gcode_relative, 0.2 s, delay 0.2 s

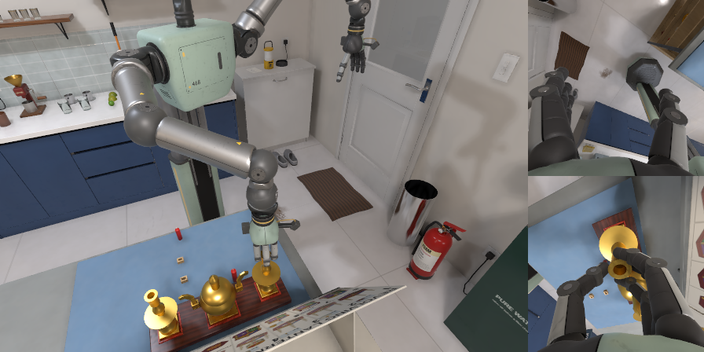R 647 -254 230, 0 0 -100, 76 -65 0, 28, tips 0 -18 144, 23 5 145, 0 28 147, -23 3 145. L 456 472 517, 0 0 -100, 0 -100 0, 126, tips 0 76 145, 23 -74 147, 0 -74 147, -23 -74 147. Base. Camera 989 -592 906, -55 55 -63, 73 68 -3

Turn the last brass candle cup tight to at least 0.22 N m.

T1 G91 G1 X0.0 Y0.0 Z0.0 A0.0 B0.0 C0.9 S36.6
T1 M100 (thumb) 0.0 -5.1 0.1
T1 M100 (index) 0.0 6.7 0.4
T1 M100 (middle) 0.0 4.2 0.0
T1 M100 (ring) 0.0 6.8 0.4
